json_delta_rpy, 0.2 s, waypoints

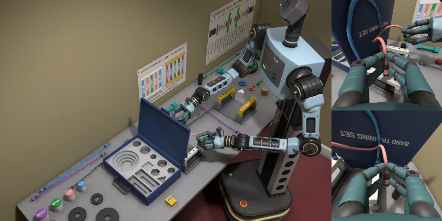R 573 -83 171, 83 44 -33, 52 -84 18, 0, tips 18 -9 132, 19 8 132, -19 12 129, -19 -12 129. L 475 81 164, 82 -51 -26, -53 -85 -3, 1, tips 19 6 132, 19 -11 132, -19 -13 131, -19 11 130. Base. Camera 889 1167 1447, -15 -71 -68, -98 21 0

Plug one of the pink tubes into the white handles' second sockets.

{"right": {"position": {"x": 19.1, "y": 28.8, "z": 5.8}, "rotation": {"roll": 9.1, "pitch": -5.6, "yaw": -4.5}, "thumb": {"thumb_x": 0.3, "thumb_y": 28.2, "thumb_z": -18.5}, "index": {"index_x": 0.0, "index_y": -38.7, "index_z": -30.3}, "middle": {"middle_x": 0.0, "middle_y": -33.0, "middle_z": -22.3}, "ring": {"ring_x": 0.0, "ring_y": 32.9, "ring_z": -22.4}}, "left": {"position": {"x": 22.9, "y": 13.7, "z": 8.7}, "rotation": {"roll": -4.4, "pitch": -6.5, "yaw": 6.8}, "grip": 0.00, "thumb": {"thumb_x": 0.0, "thumb_y": -27.8, "thumb_z": -18.8}, "index": {"index_x": 0.0, "index_y": 39.9, "index_z": -29.4}, "middle": {"middle_x": 0.0, "middle_y": 38.8, "middle_z": -26.8}, "ring": {"ring_x": 0.0, "ring_y": -36.3, "ring_z": -26.2}}}
